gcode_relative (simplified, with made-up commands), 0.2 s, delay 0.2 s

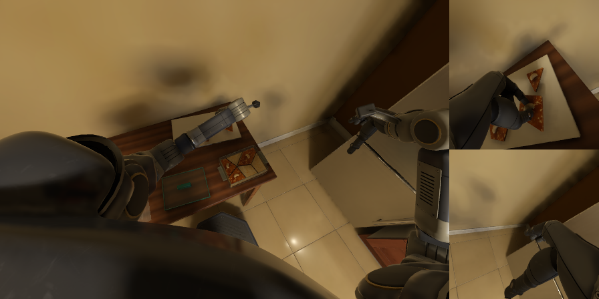R 491 -260 415, 8 0 -100, 99 -6 8, 96, tips 15 -12 123, 21 106 124, 4 106 125, -13 107 122, -28 104 102. L 573 182 194, 0 0 -100, -69 -73 0, 2, tips 15 -35 124, 16 -60 125, 7 -44 66, -10 -41 59, -21 -40 54. Base. Head 20 60. Camera 97 22 799, 47 17 -87, 34 -94 0

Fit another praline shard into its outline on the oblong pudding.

T2 G91 G1 X-13.6 Y-11.8 Z5.3 A0.0 B0.1 C-9.8 S0.0
